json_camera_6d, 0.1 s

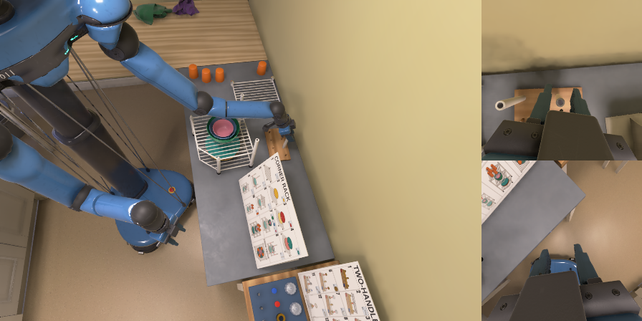R -233 278 936, 24 54 80, -39 81 -43, 44. L 252 -123 1267, 44 42 79, -6 90 -44, 35. Base. Camera 1997, 7 -44 -90
{"right": {"position": [-0.233, 0.278, 0.936], "rotation": [0.887, 0.211, -0.410, -0.392, 0.814, -0.429], "gripper": 0.044}, "left": {"position": [0.252, -0.123, 1.267], "rotation": [0.896, -0.143, -0.420, -0.062, 0.897, -0.438], "gripper": 0.035}, "base": [0.000, 0.000, 0.000]}

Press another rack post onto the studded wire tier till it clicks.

{"right": {"position": [-0.233, 0.278, 0.936], "rotation": [0.887, 0.212, -0.410, -0.392, 0.814, -0.429], "gripper": 0.044}, "left": {"position": [0.249, -0.110, 1.293], "rotation": [0.896, -0.143, -0.421, -0.062, 0.897, -0.437], "gripper": 0.035}, "base": [0.000, 0.000, 0.000]}
